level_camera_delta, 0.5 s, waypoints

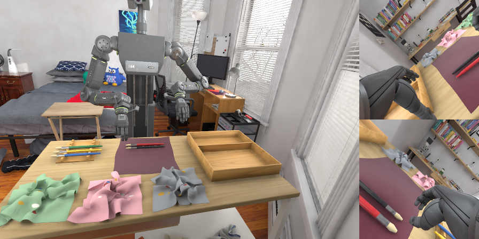R -235 433 789, 3 99 -14, 25 -15 -96, 23, tips 13 21 105, 20 57 105, 5 57 105, -9 34 55, -18 33 50. L 31 371 952, 7 97 -25, -24 26 94, 81, tips 13 10 103, 18 -89 104, 3 -90 105, -11 -90 102, -24 -88 86. Base. Camera 499, 3 37 93, 100 -8 0

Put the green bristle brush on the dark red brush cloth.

R313507460482499495499t500501499i500500500m500500500l500500500 L499500500500500500500 B500500500
